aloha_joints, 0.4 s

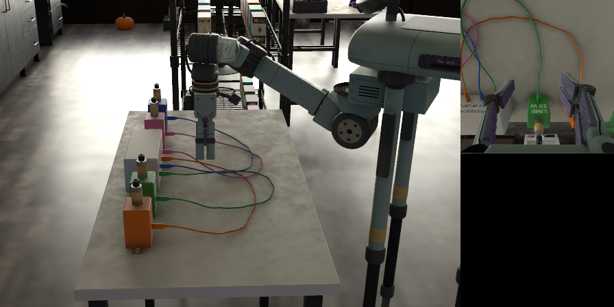R joints -1 115 -71 95 117 -104 75, 494 384 178, 1 1 -100, -48 88 1, 75. Torso joints 581. Base. Camera -204 1655 793, 41 -82 -40, -90 -44 0
[-0.020, 2.014, -1.238, 1.656, 2.047, -1.822, 1.315, 0.62, 0.581, 0.000, 0.000, 0.000]

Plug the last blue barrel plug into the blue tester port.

[-0.028, 2.020, -1.239, 1.647, 2.055, -1.834, 1.317, 0.62, 0.581, 0.000, 0.000, 0.000]
